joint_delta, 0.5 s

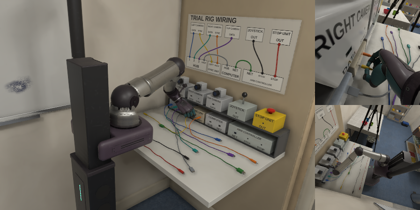R joints -11 77 38 62 94 -80 -10, 672 171 37, 44 -3 -90, -6 -100 0, 0, tips 17 35 107, 19 55 109, 6 46 62, -10 44 55, -22 42 50. Torso joints 723. Base. Camera -447 -806 683, 60 71 -36, 77 -64 4

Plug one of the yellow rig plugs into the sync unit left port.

R566473537558506595537499t502519489i504482487m500500501r499500500l501499501
